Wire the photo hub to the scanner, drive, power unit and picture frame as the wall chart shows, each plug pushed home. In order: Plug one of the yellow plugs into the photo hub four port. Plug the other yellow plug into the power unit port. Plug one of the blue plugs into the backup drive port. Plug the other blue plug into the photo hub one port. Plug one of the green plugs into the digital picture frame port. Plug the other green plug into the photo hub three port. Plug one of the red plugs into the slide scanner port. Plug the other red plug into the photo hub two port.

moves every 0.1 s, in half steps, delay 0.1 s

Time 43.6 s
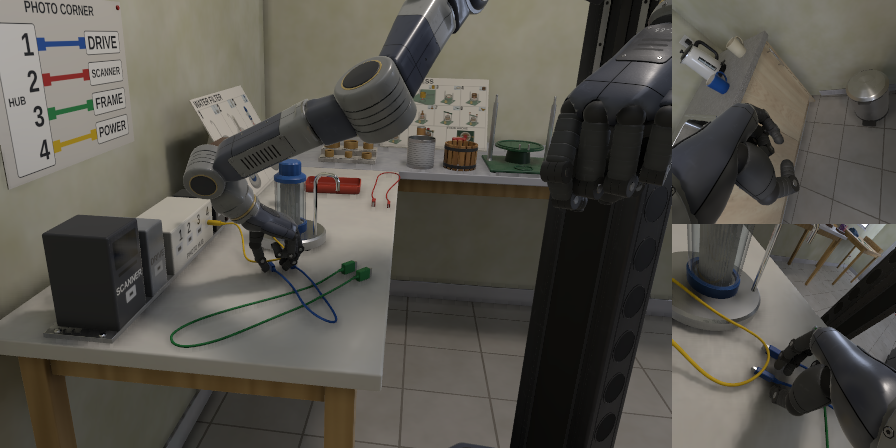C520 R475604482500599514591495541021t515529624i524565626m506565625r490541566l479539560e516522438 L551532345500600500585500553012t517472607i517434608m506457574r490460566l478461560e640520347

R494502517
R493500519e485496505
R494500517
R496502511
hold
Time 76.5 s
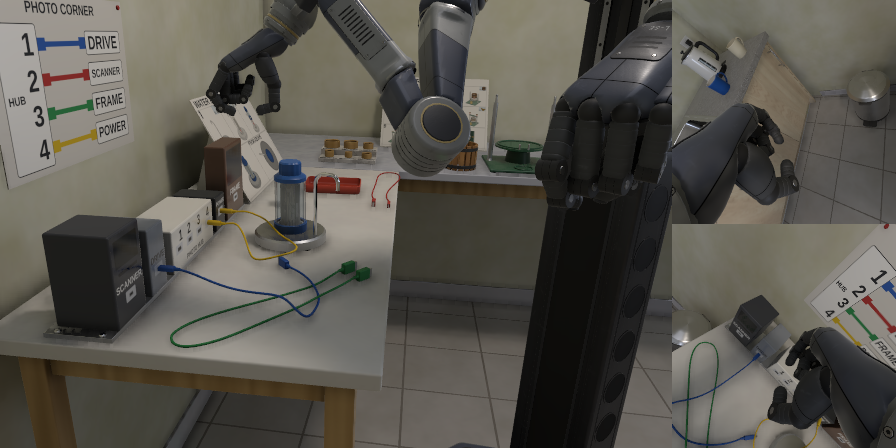C520 R468533463501600497402500480017t517524606i517570607m506544574r490540566l479539560e536535441 L550531345500600500585500553012t517472607i517434608m506457574r490460566l478461560e638520346

R537496503504452501500e480496503
R533494504504454501500e482458463
R520496503502472501500e490448452
R508498501501490498500e496472475
R503500503501498498500e498494495
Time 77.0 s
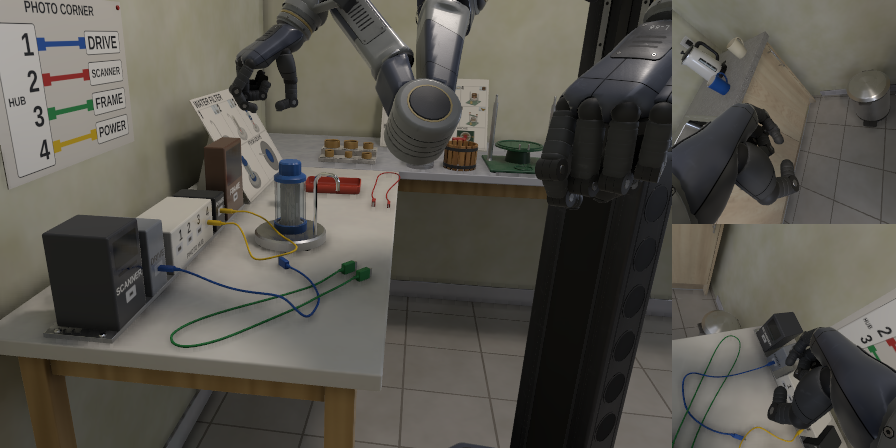C520 R475532463500600500415499447017t517524606i517570607m506544574r490540566l479539560e532529436 L550531345500600500585500553012t517472607i517434608m506457574r490460566l478461560e638519346

hold
hold
B500500495
B500500484
R499500502 B500499471
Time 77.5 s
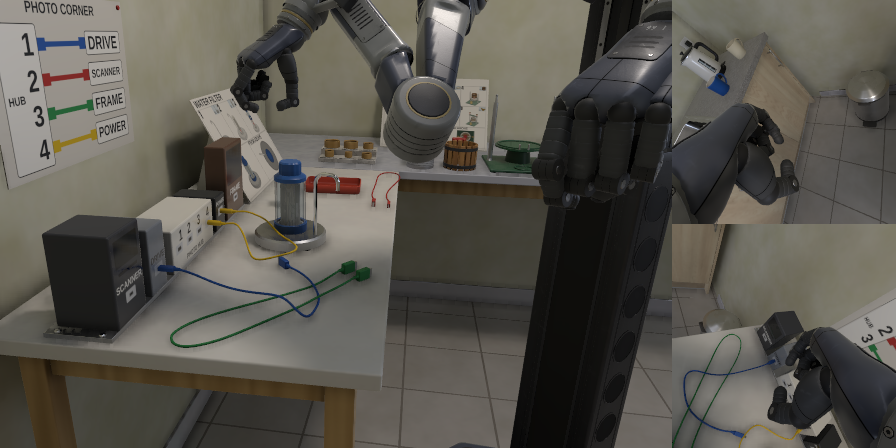C520 R475532464500600500415500448017t517524606i517570607m506544574r490540566l479539560e532528436 L548531345500600500585500552012t517472607i517434608m506457574r490460566l478461560e638520345

B500498459
B500498449
L500498506 B499498441
B499498434
B499498428
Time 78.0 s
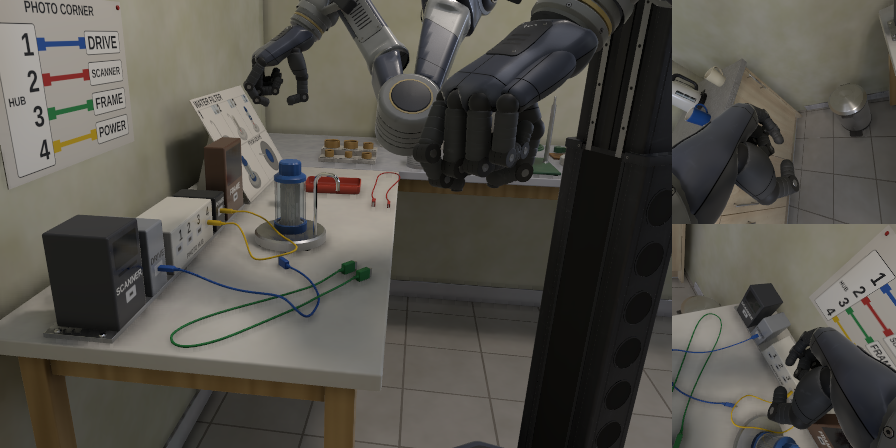C520 R478532487500600500407500464017t517524606i517570607m506544574r490540566l479539560e529528448 L528531357500600500593500536012t517472607i517434608m506457574r490460566l478461560e619520341

B500498425
B500497424
B500497425
B499498428
B499498433
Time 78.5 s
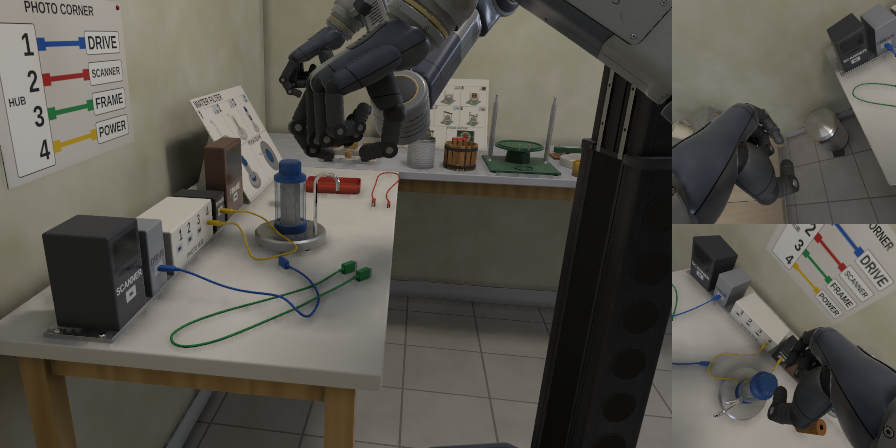C520 R491532520500600500400500492017t517524606i517570607m506544574r490540566l479539560e529529468 L503531381500600500600500508012t517472607i517434608m506457574r490460566l478461560e585520340

B499498440
B500498449
B500499460
B500499472
B500500484
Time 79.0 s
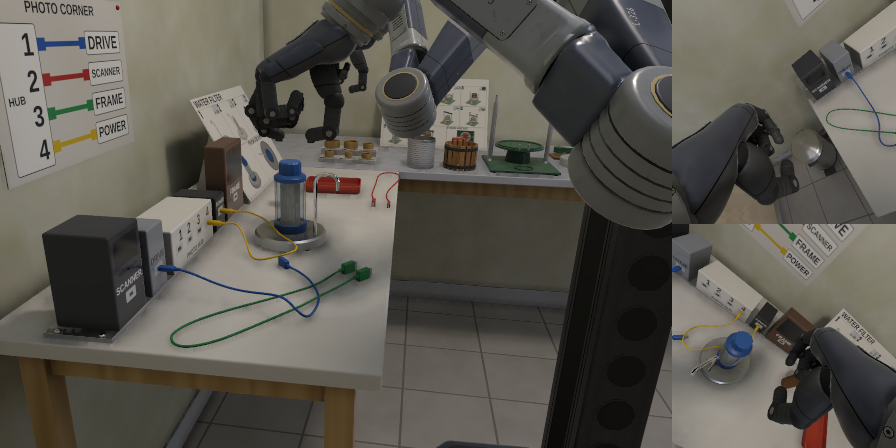C520 R506532540500600500401500512017t517524606i517570607m506544574r490540566l479539560e533528483 L490531402500600500599500488012t517472607i517434608m506457574r490460566l478461560e560519346

hold
hold
hold
hold
hold
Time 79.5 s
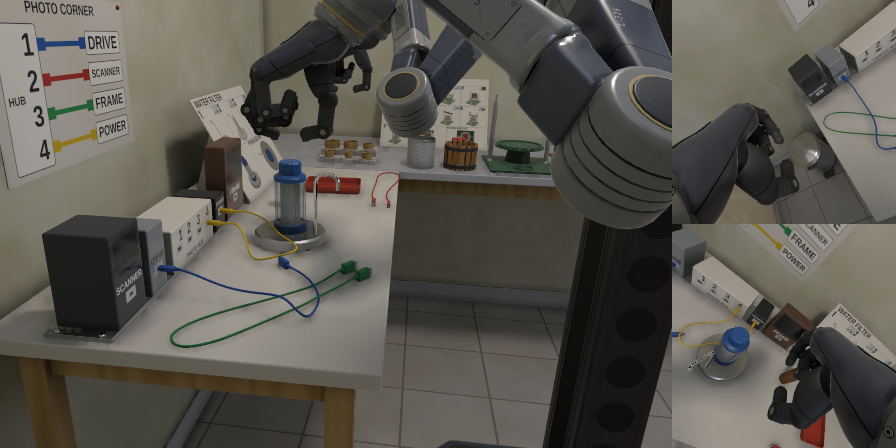C520 R507532542500600500401500514017t517524606i517570607m506544574r490540566l479539560e534528485 L489531403500600500599500486012t517472607i517434608m506457574r490460566l478461560e557520347

Li500499501
Lt501505507i499493509m499499508
Lt501517516i500479517m498490530
Lt500529516i504468514m499463546
Lt500531509i505471506m500441539
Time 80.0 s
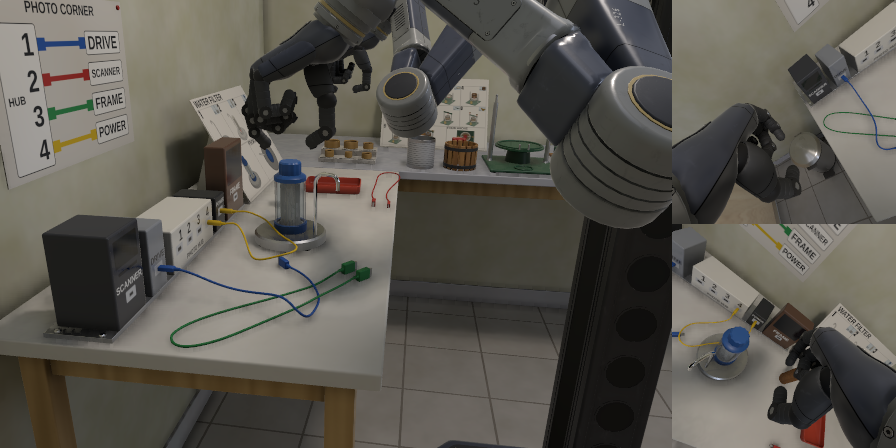C520 R507532542500600500401500514017t517524606i517570607m506544574r490540566l479539560e533529485 L489531403500600500599500486034t518484619i517418623m505453596r490460566l478461560e557520347

Lt499523501i506484500m502456520
Lt498511498i504494499m502475502
Lm501489499
hold
Lt499501500
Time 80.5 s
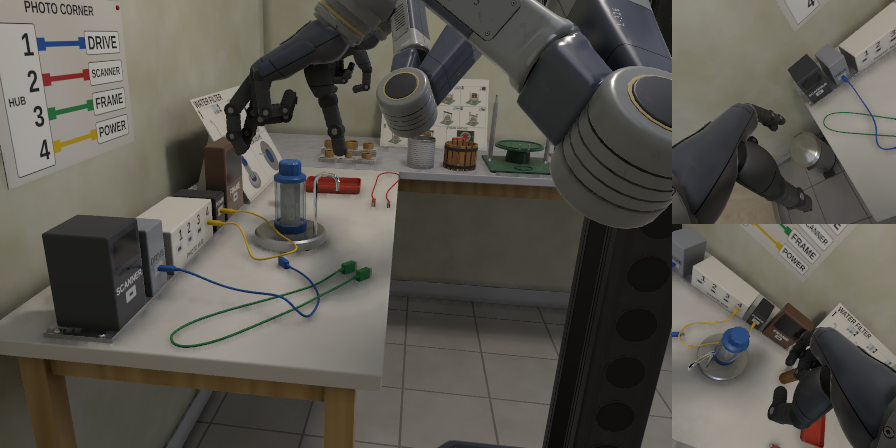C520 R507532542500600500401500514017t517524606i517570607m506544574r490540566l479539560e533529485 L489531403500600500599500486096t516511623i524396625m506396625r490460566l478461560e557520347

hold
hold
L477504538506490500500t500489501i500505500m500506500
L453510574515480499500t500488501i500511500m500512500
L459520593520476499500t500488501m500512500
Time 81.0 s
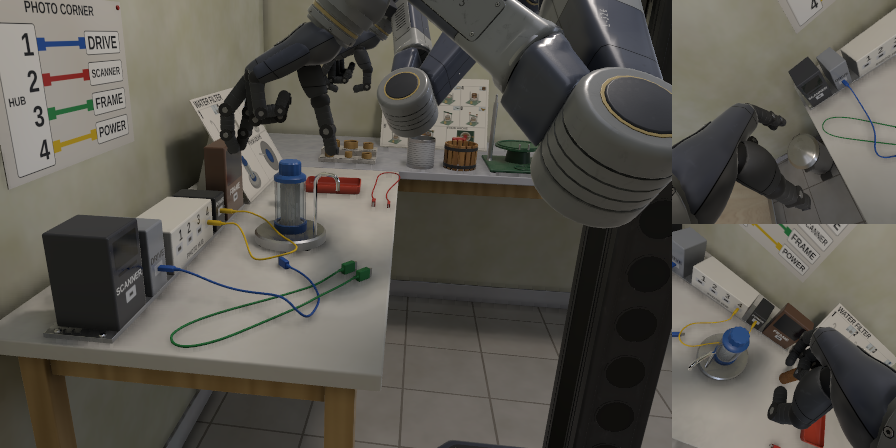C520 R508531541500600500401500514017t517524606i517570607m506544574r490540566l479539560e533529485 L485532409500600504600500491092t515506624i524401626m506397625r490460566l478461560e553520348

L476528598519474501500t500488500i500506498m500512500e430524551
L500536598518476503500t500487500i500509499m500512500e450532554
L516542595518476503500t500488500i500513500m500512500e469544559
L524550590520476503500t500489500i500513500m500512500e488550560
L524560584518476504500t500490500i500512500m500512500e504552557
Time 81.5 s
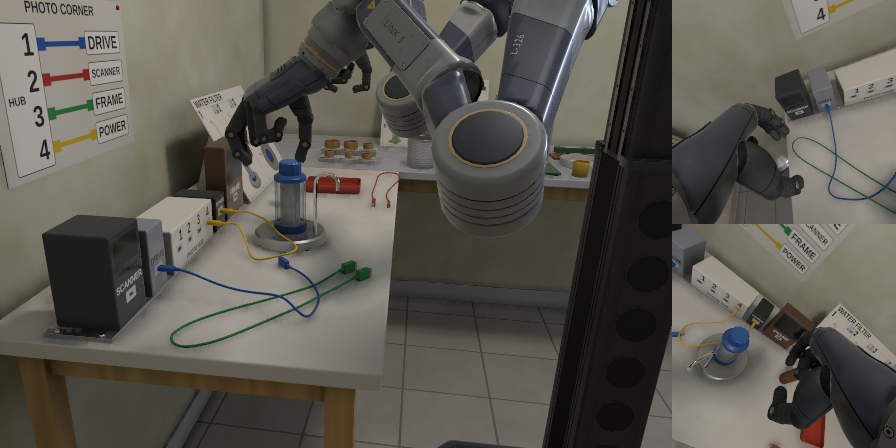C520 R507532542500600500401500514017t517524606i517570607m506544574r490540566l479539560e534529485 L482542435497598521599500515054t515487624i524418625m506418625r490460566l478461560e536528362

L522568579518478504500t500491500i500512500m500512500e515552557
L516572577518478504500t500491500i500510500m500510500e523548553
L511576573515478506500t500496500i500505500m500505500e525542552
L508580569515480506500t500497500i500503500m500503500e526538550
L504582568514482507500i500501500e525534548
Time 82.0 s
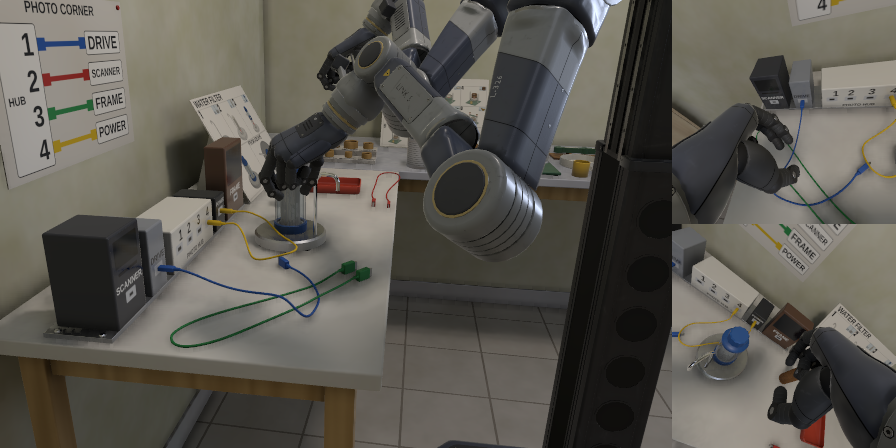C520 R507532542500600500401500514017t517524606i517570607m506544574r490540566l479539560e534528485 L485562457487593534594500535028t515475624i524433625m506433625r490460566l478461560e540541377

L501582566512482507500t500494498i500504499m500504499r500500499l501500499e523530551
L500584564512482507500t500498500i500501500m500501500r501500500l501500500e523526553
L498586561512482507500t501493499i500503500m500503499r500500498l501500499e520524555
L499588559512482507500t500501500i500499500m499500500r500499500l500500501e512518554
L501582554511484506500t500502500m500499500r500500501e499510549
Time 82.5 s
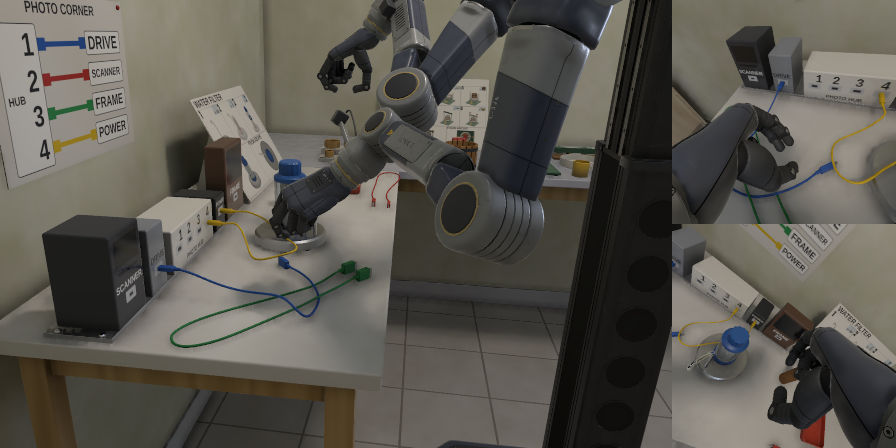C520 R507532542500600500401500514017t517524606i517570607m506544574r490540566l479539560e534529485 L485585475475587542586500550018t515469624i524436625m506436625r490460565l479461559e546549392

L501550530507490505500m500498501r500500501
L499516508t500501501i500499501
hold
hold
hold
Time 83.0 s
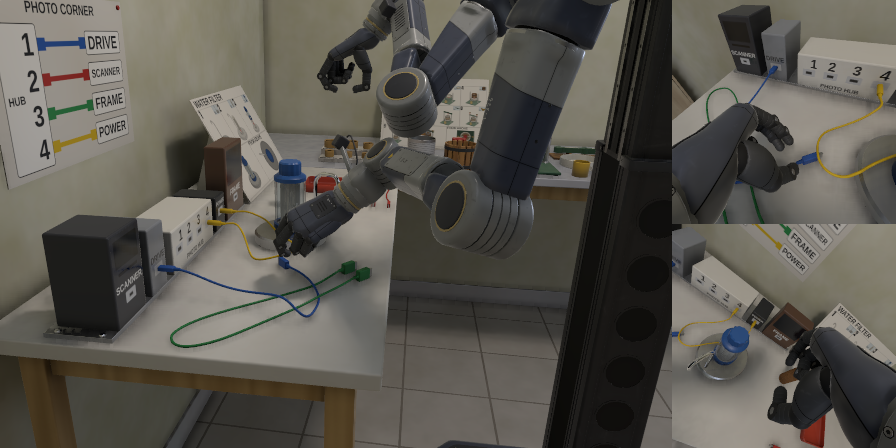C520 R507532542500600500401500514017t517524606i517570607m506544574r490540566l479539560e534529485 L485594481471585544583500555023t515472625i524434626m506434625r490460566l479461560e546551399

hold
L498498499
L496498499
hold
hold
hold
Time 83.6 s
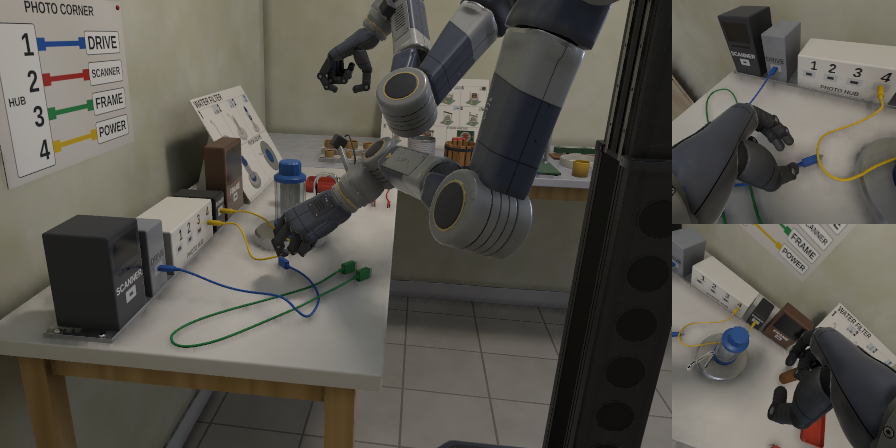C520 R507532542500600500401500514017t517524606i517570607m506544574r490540566l479539560e534528485 L484594481471585544583500555023t515472625i524434626m506434625r490460566l479461560e545550399

L488518521
L476534542
L481536540
L490532520
L498526506
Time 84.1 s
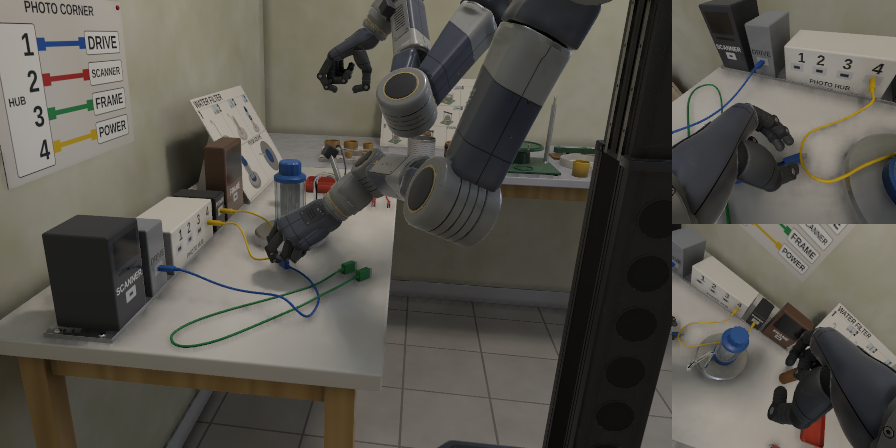C520 R507532542500600500401500514017t517524606i517570607m506544574r490540566l479539560e534528485 L480601488471585544583500556023t515472625i524434626m506434626r490460566l479461560e538548405

L503518499
L503508497
hold
hold
Lt500495500i500506500m500504500
Lt500494500m500505500
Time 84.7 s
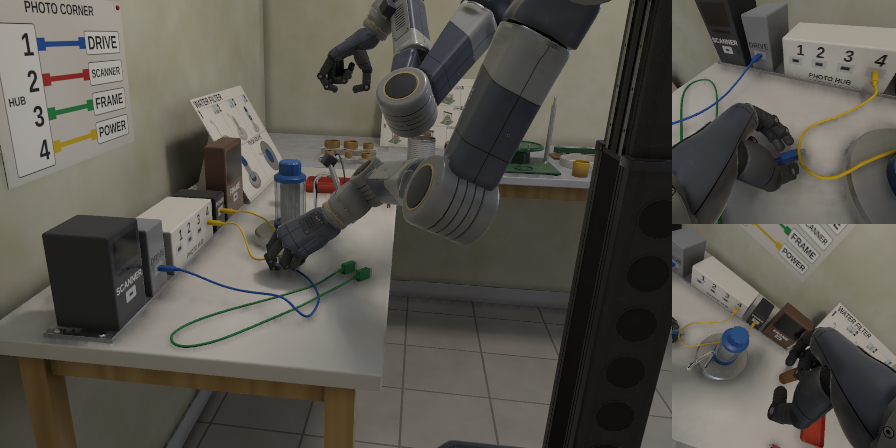C520 R507532542500600500401500514017t517524606i517570607m506544574r490540566l479539560e534528485 L479604488470585544583500556023t515472625i524435626m506434625r490460566l479461560e538548407

Lt500494500i500507500m500505500
Lt500495500i500507500m500505500
Lt500495500i500507500m500505500
Lt500497500i500506499m500505500
Lt500500499i500502499m500505500
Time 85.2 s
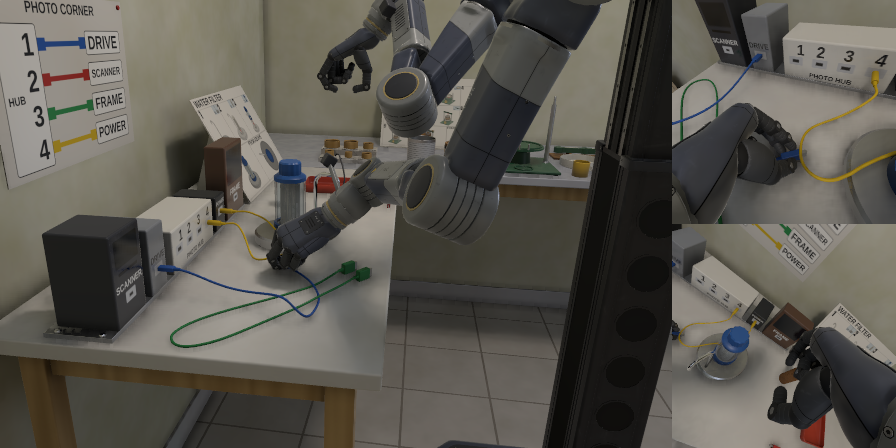C520 R507532542500600500401500514017t517524606i517570607m506544574r490540566l479539560e534528485 L479604488470585544583500556008t515465625i524444627m507441626r490460566l479461560e538548407

L502502501t500495498i499505498m500501499l500500499
Lt501489497i499506498m499502498r500500498l500499498
Lt501485496i498508498m499503498r500500497l501500497
Lt502485496m499505498r500500497l501499497
Lr500500497
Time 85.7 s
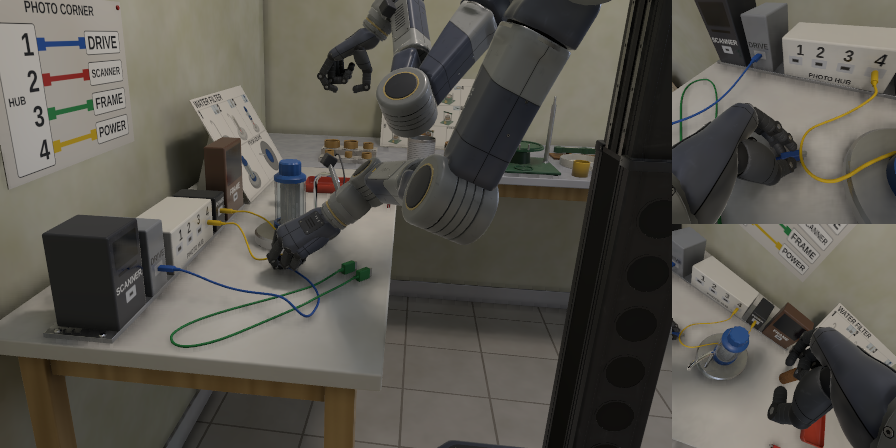C520 R507532542500600500401500514017t517524606i517570607m506544574r490540566l479539560e534528485 L479604488470585544583500556006t515464625i525445626m506442625r490460564l479461558e538548407

Lt502487496i498509497r500500497l501500498
Lr500500497l500500498
hold
Lr500500497l500500498
hold
Lr500499497l500499498
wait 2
L503500499r499499499l500499499
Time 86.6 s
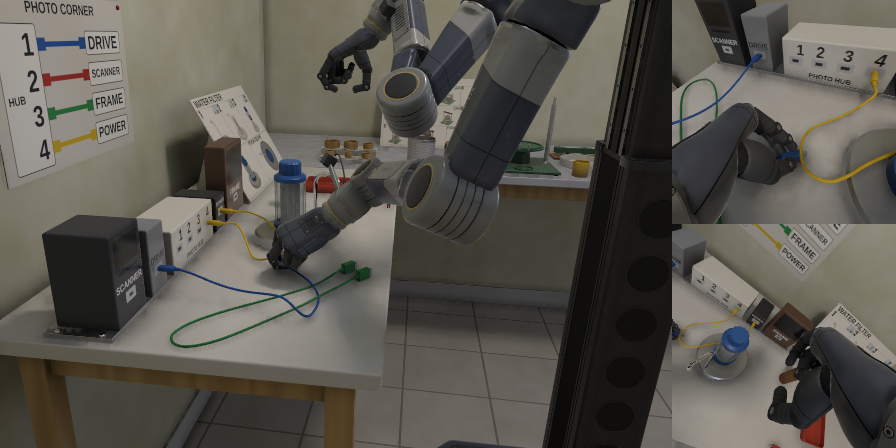C520 R507532542500600500401500514017t517524606i517570607m506544574r490540566l479539560e534528485 L479604488470585544583500556005t515464625i525445627m506442625r490459557l478459552e538548407

L504496495
L507494492
L509492486t502490497i498507497m500504498r500498499e508502484
L513486483
L510466485r500499500
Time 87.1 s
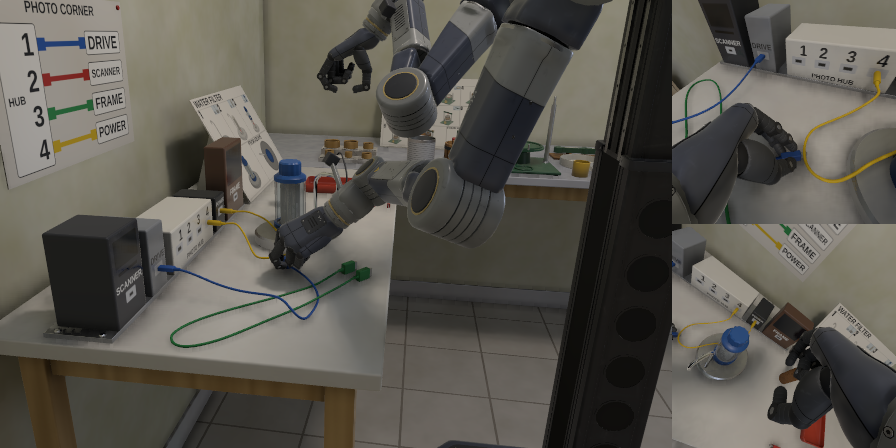C520 R507532542500600500401500514017t517524606i517570607m506544574r490540566l479539560e534529485 L481603486471585544583500555006t515464625i525445626m506442625r490457556l478458551e539549405

L508450490
L504464495
hold
hold
hold
hold
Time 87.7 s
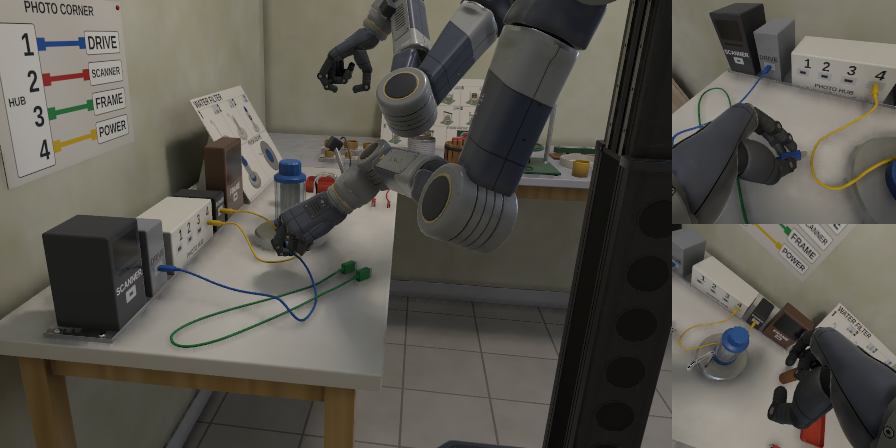C520 R507532542500600500401500514017t517524606i517570607m506544574r490540566l479539560e534528485 L482596484471585544583500555006t515464625i525445626m506442625r490457556l478458551e542550402

L503498499
L497496497504494491500t503485495i497509497m500505498
L483494494511484476500t503483494i497511496m500507497
L475492493516476468500
L474492490518474464500t503482494m499507497e467486509
L476492491522474465500t503483494e470486506
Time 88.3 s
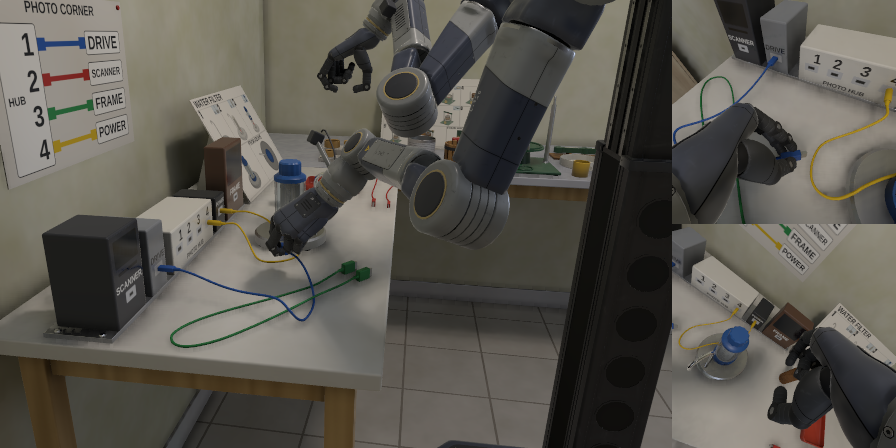C520 R507532542500600500401500514017t517524606i517570607m506544574r490540566l479539560e534528485 L479595483478585547576484564005t515464625i525445626m507442625r490457556l478458551e539549404

L476490491523472468500t503482494
L478492490525472469500t504483494
L477494487528474472500
L477496487531474473500
L477496487531474475500
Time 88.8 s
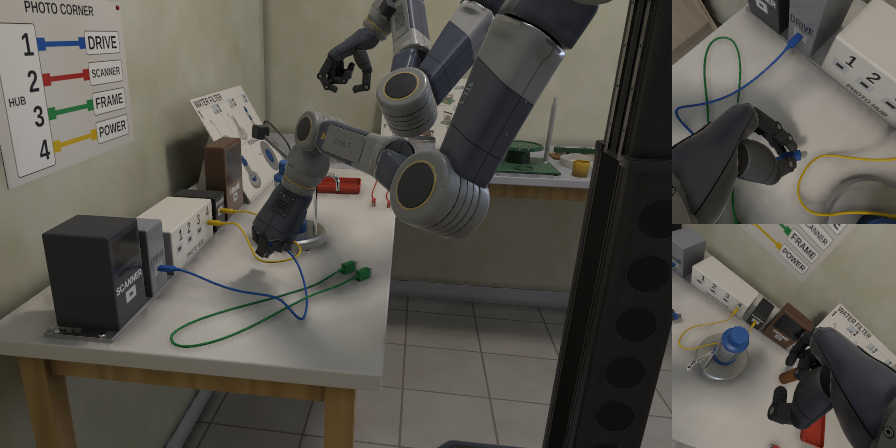C520 R507532542500600500401500514017t517524606i517570607m506544574r490540566l479539560e534528485 L472593481489577562547449572005t515464625i525445626m506443625r490457556l478458551e534546404

L478498490532474478500
L479498488535474481500
L481500489536472484500
L479498488537472486500
L480500490538474489500
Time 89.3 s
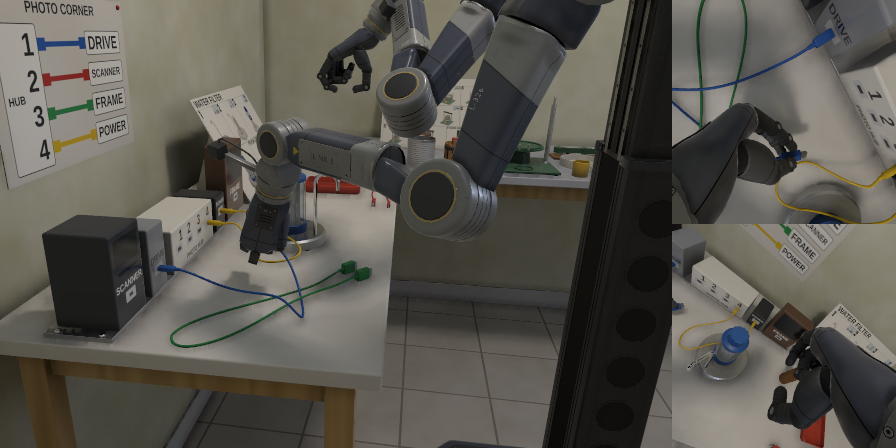C520 R507532542500600500401500514017t517524606i517570607m506544574r490540566l479539560e534528485 L466592479485556581517421558005t515464625i525445626m506443625r490457556l478458551e538548403

L480502490540474491500e527510491
L482502491541474494500t504482493i496512495e531512492
L482502491539474498500t504483494i497511496
L483504494540474500500
L481506495540472502500
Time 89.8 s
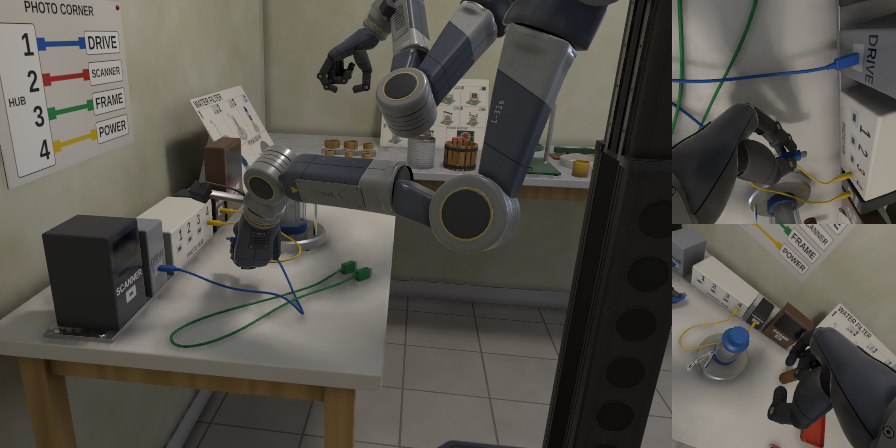C520 R507532542500600500401500514017t517524606i517570607m506544574r490540566l479539560e533529485 L459591477466525591500404527005t515464625i524445626m506443625r490457556l478458551e546551402

L470512495533476504500t503482493i496512495
L451522501522484504500t503483494
L441526504512492502500t504481493
L447518506t505479492i497513495m499508496
L464508506t505477491i497514494m499509496
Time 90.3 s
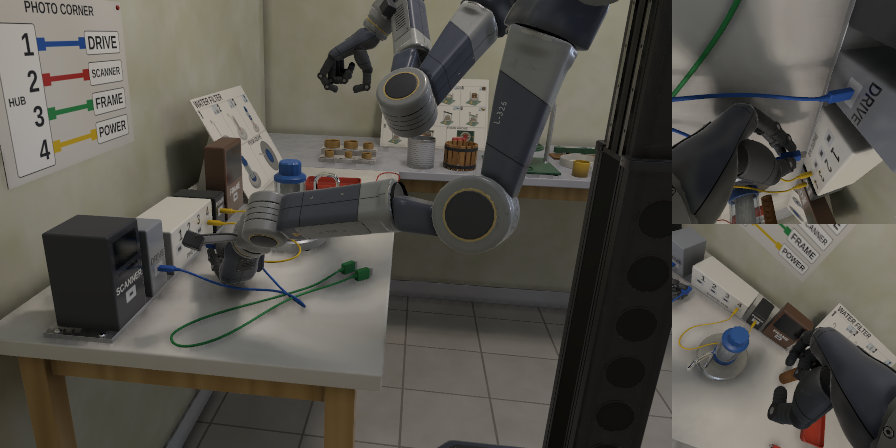C520 R507532542500600500401500514017t517524606i517570607m506544574r490540566l479539560e533529485 L448595477450500586500400500005t515464625i523445626m506443625r490457556l478458551e544551404

hold
Lt504480493i498513495m500507497
L503498499t504483494i499511496m500505498
hold
hold
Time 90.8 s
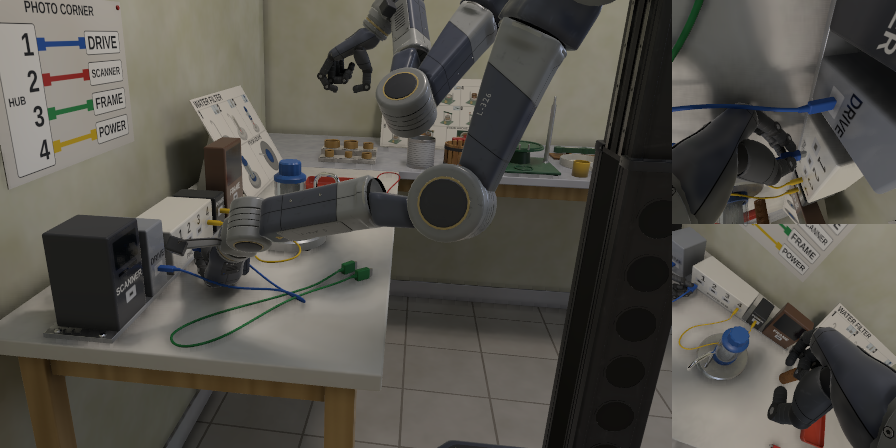C520 R508532542500600500401500514017t517524606i517570607m506544574r490540566l479539560e533529485 L443596477450500586500400500005t515464625i524445626m506443625r490457556l478458551e539549405

Lt503483494m500506497
L496500499501502492500
L487500495504506478500
L482498496507508477500
L485496499505504487500t503482493i497512495
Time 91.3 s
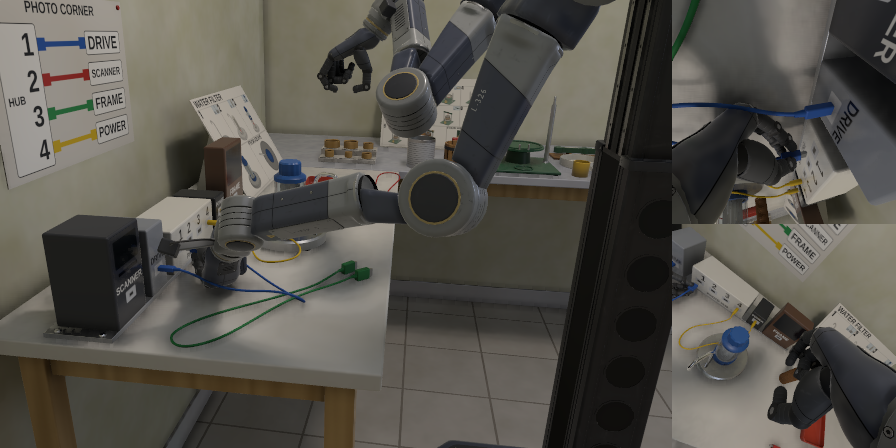C520 R508532542500600500401500514017t517524606i517570607m506544574r490540566l479539560e533529485 L441597477451503587492400499005t515464625i524445626m507443625r490457556l478458551e534546405

L491498501t503483494
L493498502
L493498502i497511496
L489494500
L489494500t504481494i497512496m499507497
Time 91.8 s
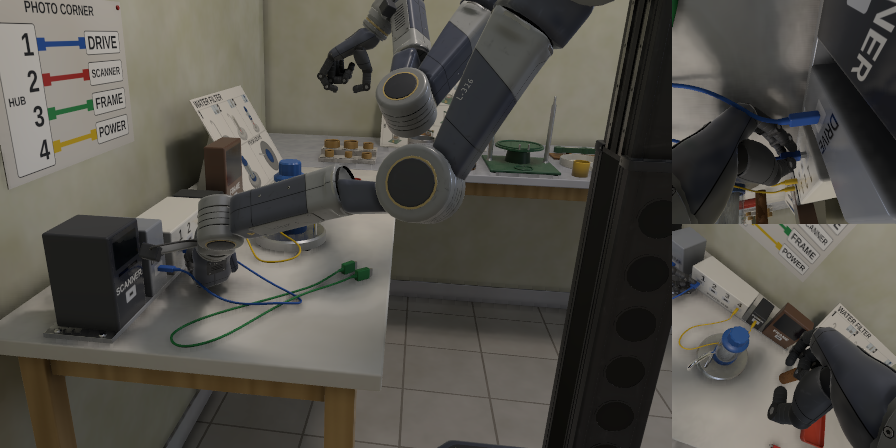C520 R508532542500600500401500514017t517524606i517570607m506544574r490540566l479539560e533529485 L438597477453504588486401497005t514464624i524446626m507443625r490457556l478458551e529543406

L491494501t505479492i497513495m499508496
Lt506477491i497514494m499509496
hold
hold
L489492502t507468485i494518492m499514493
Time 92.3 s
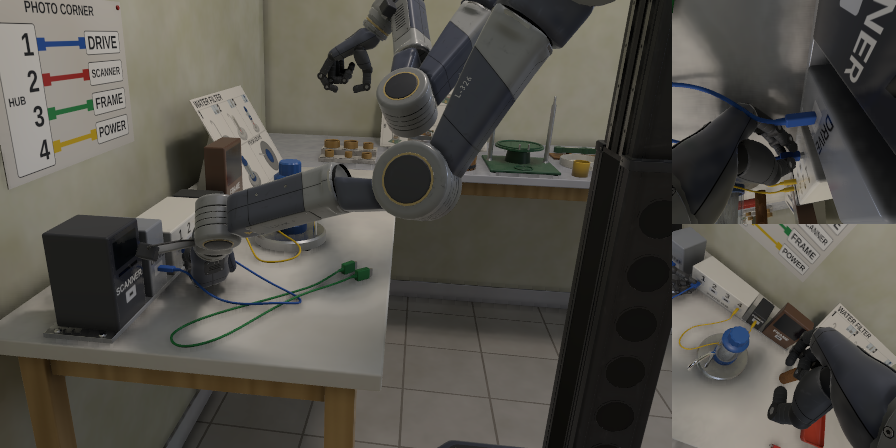C520 R508532542500600500401500514017t517524606i517570607m506544574r490540566l479539560e533529485 L437597477454504589486401497004t514464624i525446626m506443625r490457556l478458551e528543407

L485492501t508466483i494519491m499515492
L480490501i494519491
L479488505
L477488504
L474488505t508467484i498519491
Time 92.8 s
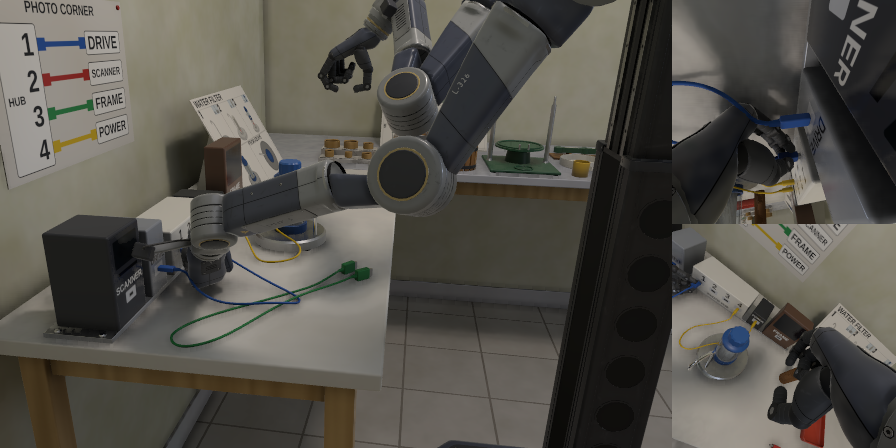C520 R508532542500600500401500514017t517524606i517570607m506544574r490540566l479539560e533529485 L436597477454505589485401497004t511463624i521446626m505442625r490457556l478458551e526542407

hold
L482488504
hold
hold
L490490503t506475489i498515494m500512494
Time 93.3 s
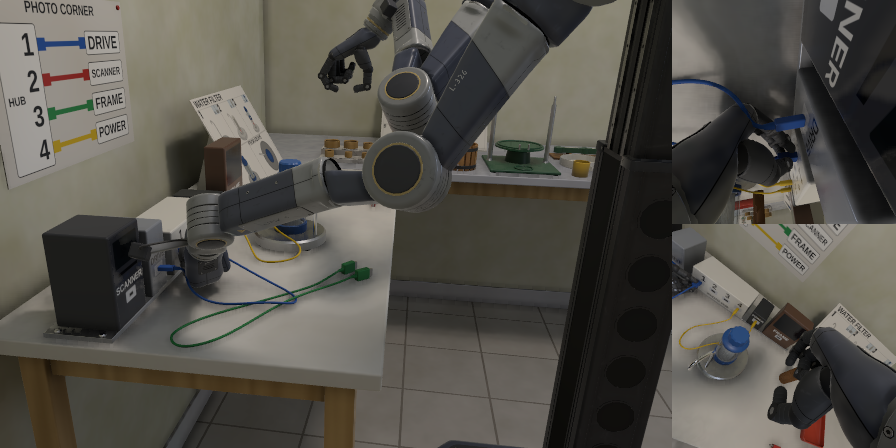C520 R508532542500600500401500514017t517524606i517570607m506544574r490540566l479539560e533529485 L435597477454505589485401497003t510462624i522446626m505442625r490457556l478458551e524541408

L499492504t502491497i500505498m500504498
L499492504t500501500i500499500m500499500
Lt500502500i500498500m500498500
L500492500t500503500i499497500m500497500
L503492497t500504500i499496500m500496500
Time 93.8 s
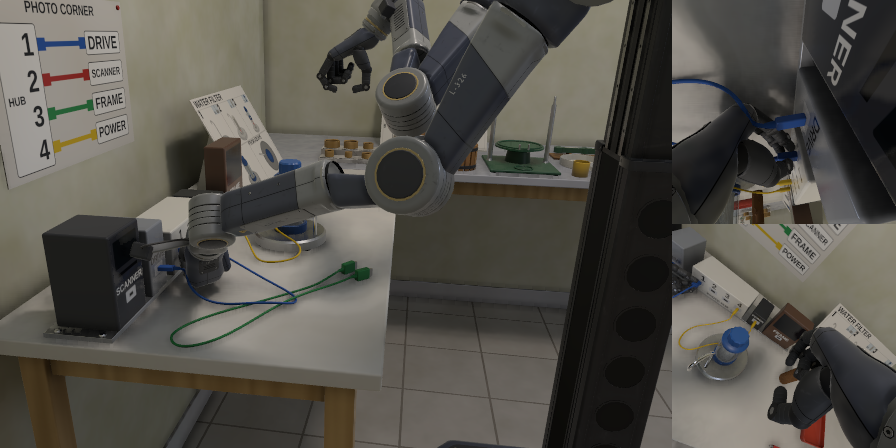C520 R507532542500600500401500514017t517524606i517570607m506544574r490540566l479539560e533529485 L435597477453504588486401497008t510465624i522443626m505440625r490457556l478458551e526542408

L513492481t502506500i500490500m500493500r500502503l501502502e512506479
L529486468t503505500i502491499m501494500r500503504l501503503
L549476467t504503500i502496499m501497500r500502506l500502506
L560462476i501501499m501501500
L557442485500502500500m500503500l501500503
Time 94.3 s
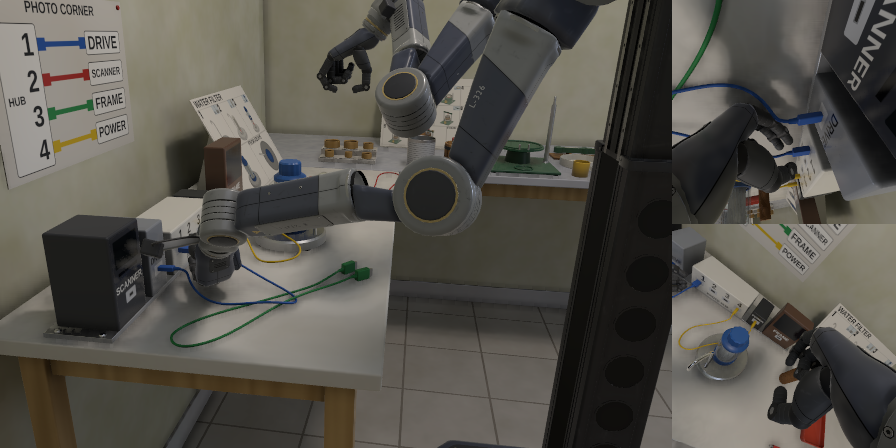C520 R507532542500600500401500514017t517524606i517570607m506544574r490540566l479539560e533528485 L442592471453504588486401497023t514471624i523434625m506432625r490460561l478461556e534546401

L550430493497506501500m500503500r500500502l501500502
L537440499489518502500r500500502
L529458502478534502500i501501500r500500502
L525478503473542505500r500500502l500500501
L525490503472544507500
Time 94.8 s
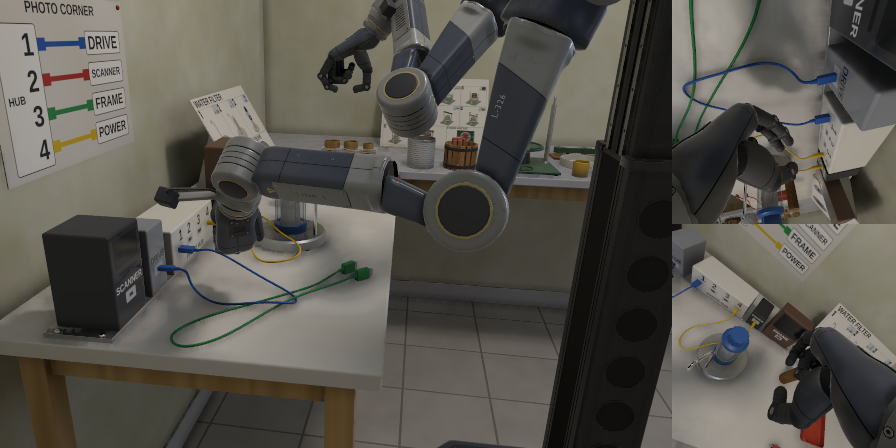C520 R507532542500600500401500514017t517524606i517570607m506544574r490540566l479539560e534529485 L454578470469514594488401511020t515471624i524436625m506436625r490460565l479461559e541549398

L528496504474544507500e456476486
L528498506474544512500e460476487
L526500505475542514500
L528500506475542516500
L529500507477544517500
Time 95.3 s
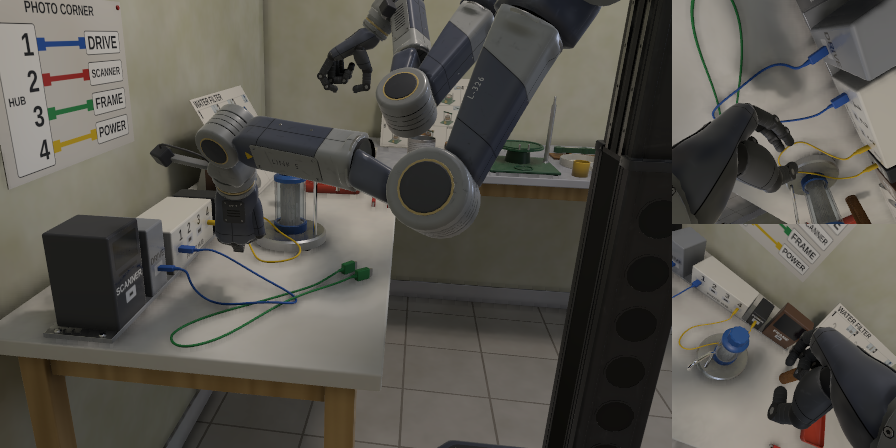C520 R507532542500600500401500514017t517524606i517570607m506544574r490540566l479539560e534529485 L462579471505537593508407536020t515471624i524436625m506436625r490460566l479461559e531543395

L528500506478544519500
L527502508483542523500
L529504509486542525500
L531504507486542525500e496496492
L531504507488542526500e497496490
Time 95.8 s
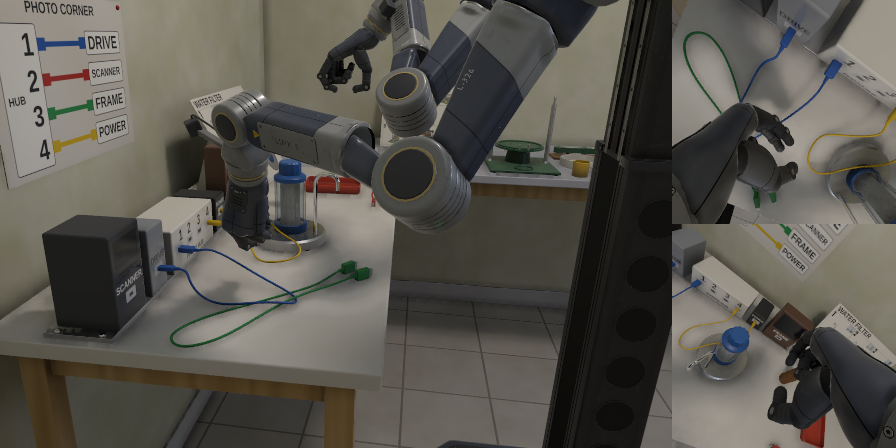C520 R507532542500600500401500514017t517524606i517570607m506544574r490540566l479539560e534529485 L470581472530556577543420542020t515471624i524436625m506436625r490460566l479461559e527541394

L529506507492542527500
L531508507494542528500
L531508507498542529500
L532508506500542528500
L532510506502542529500
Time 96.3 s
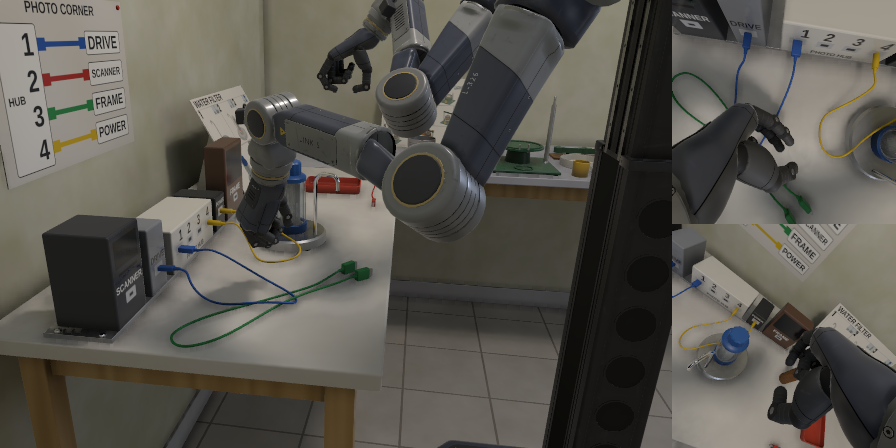C520 R507532542500600500401500514017t517524606i517570607m506544574r490540566l479539560e533529485 L479584474541570558575438522020t515471624i524436625m506436625r490460566l479461559e530542391

L534510506504542529500e528510483
L534510506507542528500
L532512506512542526500
L532514506514542525500
L532514506516542525500
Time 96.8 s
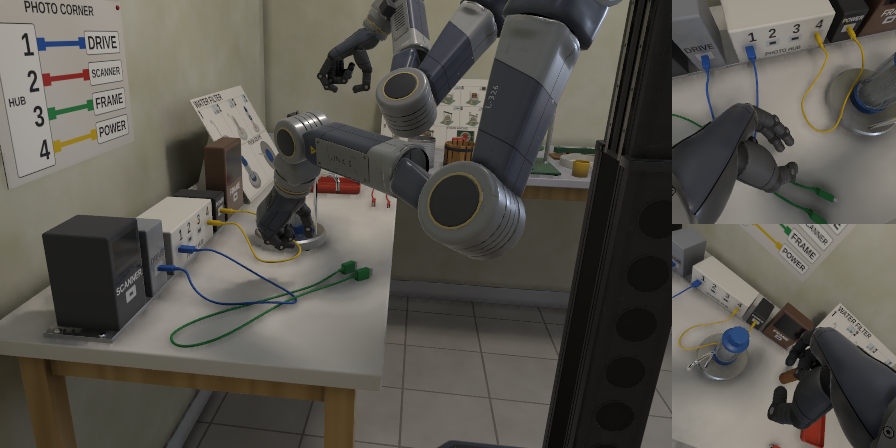C520 R507532542500600500401500514017t517524606i517570607m506544574r490540566l479539560e533529485 L487587475542578546590460485020t515471624i524436625m506436625r490460566l479461559e540546387

L533514504517544523500
L533516504518544522500e523500483
L533518504521542518500e515498482
L531520503524542515500
L531520503525544514500
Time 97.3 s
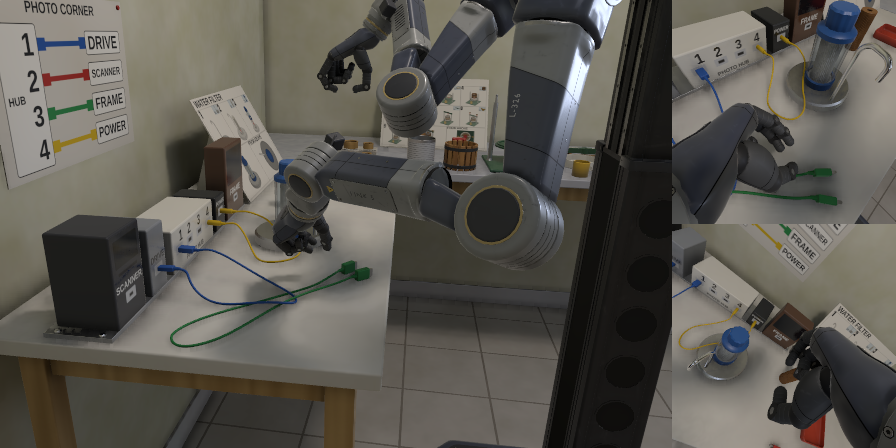C520 R507532542500600500401500514017t517524606i517570607m506544574r490540566l479539560e533528485 L496592476544579543582485444020t515471624i524436625m506436625r490460566l479461559e549547383

L529518502522540515500
L519510501515524510500
hold
hold
L502498501
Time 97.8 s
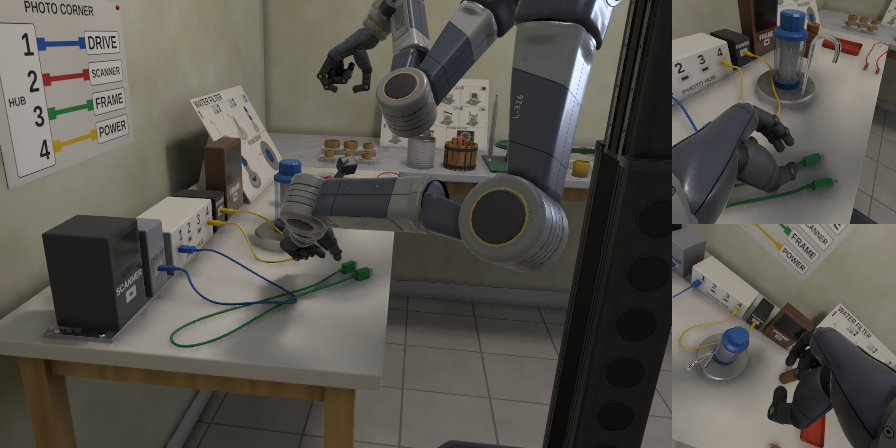C520 R507532542500600500401500514017t517524606i517570607m506544574r490540566l479539560e533529485 L501595477548577543567500426020t515471624i524436625m506436625r490460566l479461559e550548383

L507500505500502500500
L528512523
L548524542
L541530534
L522532517
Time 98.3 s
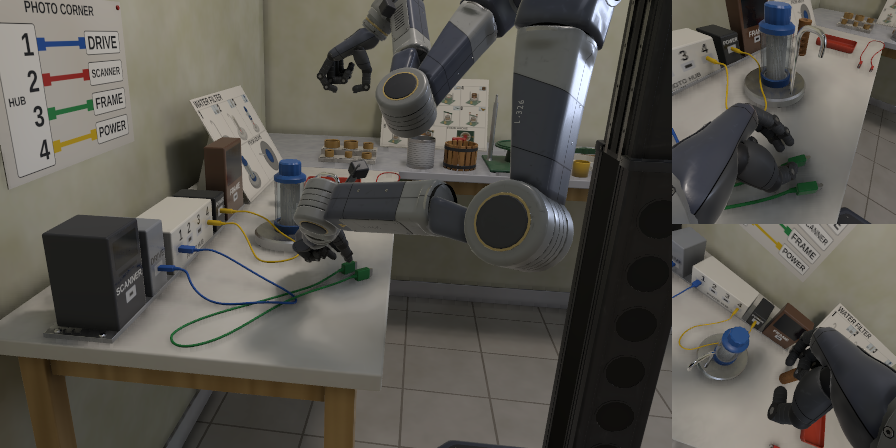C520 R507532542500600500401500514017t517524606i517570607m506544574r490540566l479539560e533529485 L507599482548576543566500425020t515471624i524436625m506436625r490460566l479461559e553549386

L507528505
L502520501e493498502
L501510498
hold
hold
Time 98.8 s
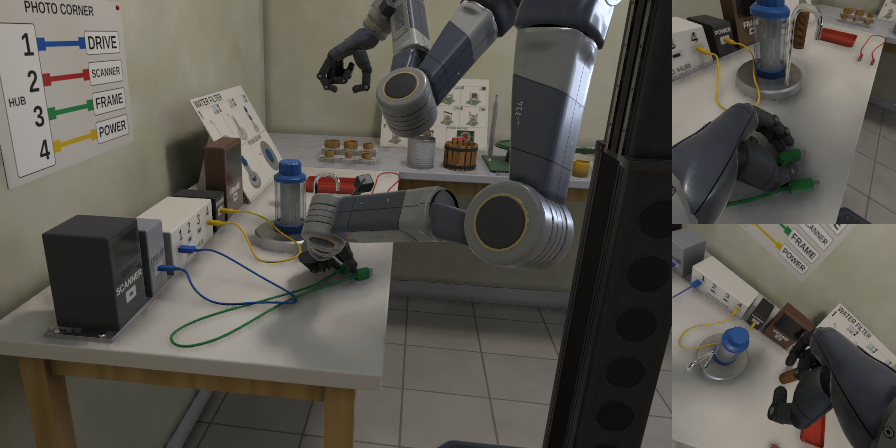C520 R507532542500600500401500514017t517524606i517570607m506544574r490540566l479539560e534528485 L508604484548576543566500425020t515471624i524436625m506436625r490460566l479461559e553550388

Lt500497500i500504500m500504500
L503500497
Lt500497500i500504500m500505500
Lt500497500i500504500m500505500
Li500504500m500505500
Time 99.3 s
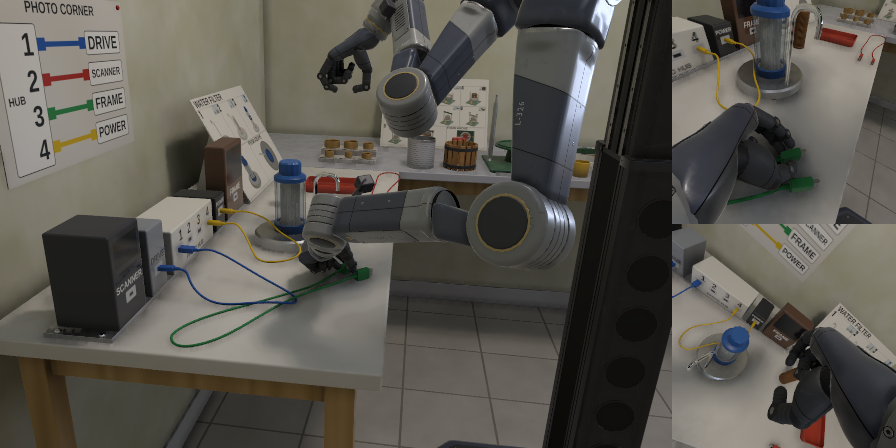C520 R507532542500600500401500514017t517524606i517570607m506544574r490540566l479539560e534529485 L508604483548577543566500425013t515468624i524440625m506440625r490460566l479461559e554550388

Lt500497500i500505500m500505500
Lt500501500i499505500m500505500
Lt500499500i499501500m500501500
Lt501494499i499501499m500502499r500500499l500500499
Lt501488497i499502498m499503498r500500497l501500497
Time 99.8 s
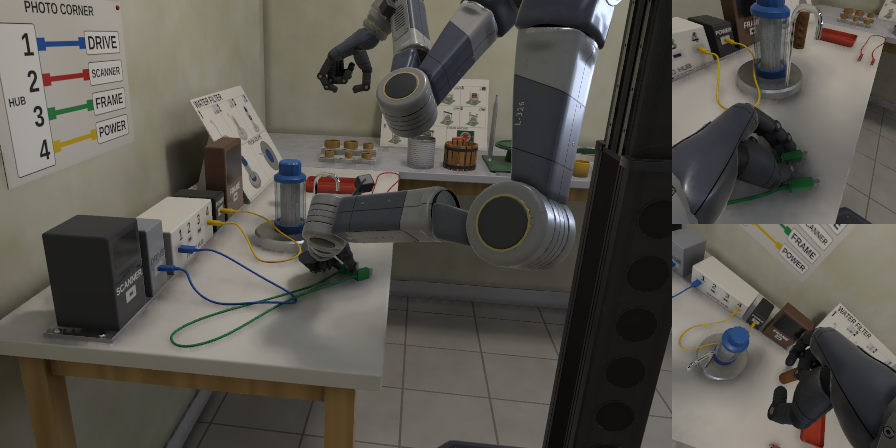C520 R507532542500600500401500514017t517524606i517570607m506544574r490540566l479539560e534529485 L508604483548577543566500425009t515468624i524444626m507444626r490460566l479461559e554550388

Lt501488496i499504498m499504497
L502498501t501489496i499506498m499506497r500500497l501499497
L502492501t501490497i499507498r500500497l501499497
L503482499t501494499i499505499m500505499
L503462499r500500497l500500498
